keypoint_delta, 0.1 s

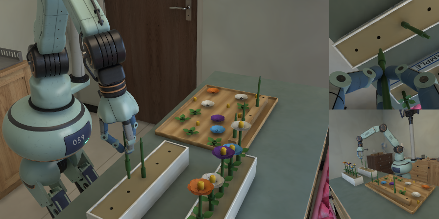R -110 482 725, 10 99 0, 99 -10 0, 5, tips 0 -11 146, 9 5 146, -9 4 146. Base. Camera 699, -2 46 89, 100 3 0

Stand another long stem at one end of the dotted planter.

R469516466503499497493501497t500503499i496497498m504497498 B500500500
